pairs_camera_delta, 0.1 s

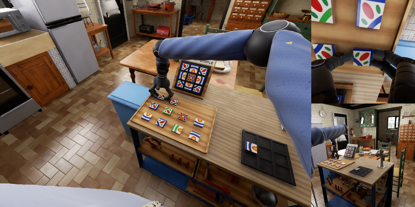R 37 -43 922, -2 70 72, -91 -30 27, 48, tips 0 -36 162, 15 35 165, -15 34 165. Base. Camera 645, 0 -70 -71

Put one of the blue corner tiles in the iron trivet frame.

position x=+2 y=-8 z=-13 rotation rx=+0.2 ry=-0.1 rz=+0.0 grip=-15 thumb thumb_x=+0 thumb_y=+4 thumb_z=+0 index index_x=+0 index_y=-3 index_z=-1 middle middle_x=+0 middle_y=-4 middle_z=-2 | base forward=+0 left=+0 turn_left=+0.0
